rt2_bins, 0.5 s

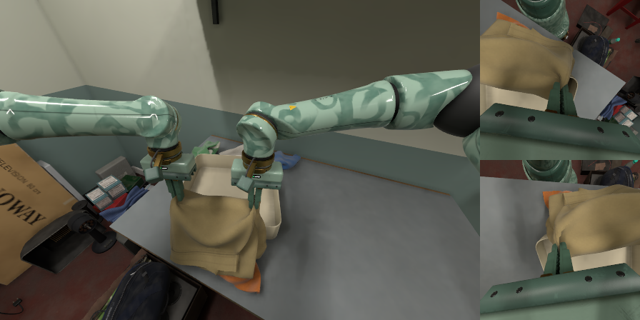R 403 -36 200, -13 1 -99, 12 99 0, 3. L 423 168 205, -14 1 -99, 11 99 -1, 4. Base. Head 0 40. Camera 154 0 556, 77 0 -64, 0 -100 0

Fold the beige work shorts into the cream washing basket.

0 128 128 128 128 128 128 252 128 128 128 128 128 128 254 167 124 128 128 128
